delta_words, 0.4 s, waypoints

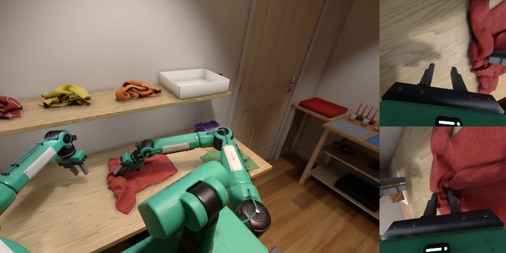R -314 715 711, -71 69 -14, 62 70 36, 25. L -476 680 671, 18 98 10, 98 -18 -3, 40. Base. Camera 757, 3 51 86, 100 -7 0

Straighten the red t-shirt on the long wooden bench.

R right 17 up 27 near 4 tipaway 4 ccw 1 tipright 8 open 2 L right 0 tipaway 0 B500500500
